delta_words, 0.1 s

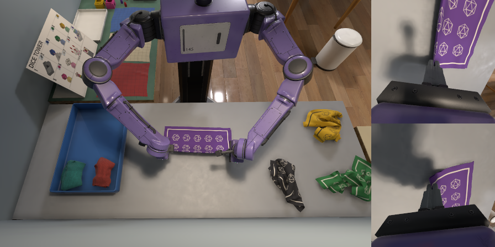R -103 920 282, 5 98 21, 5 -21 98, 2. L 200 920 267, -10 97 22, 6 -22 97, 2. Base. Camera 1757, -1 91 42, 100 1 0

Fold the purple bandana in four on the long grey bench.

R left 2 down 19 near 33 tipnear 1 close 1 L left 2 down 19 near 33 tipnear 1 tipright 1 close 2 B500500500
